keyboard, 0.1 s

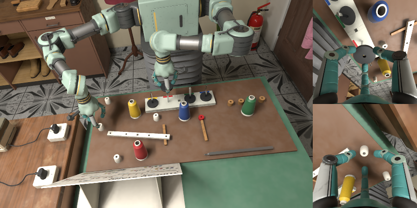R -378 798 598, 0 100 0, -30 0 95, 50, tips 0 -33 147, 29 16 147, -28 16 147. L -37 718 708, 1 100 0, 10 0 -99, 50, tips 0 31 146, 29 -16 146, -30 -17 146. Base. Camera 878, -9 76 64, 99 12 0

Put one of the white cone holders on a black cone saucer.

L> a5 f1 w5 x15
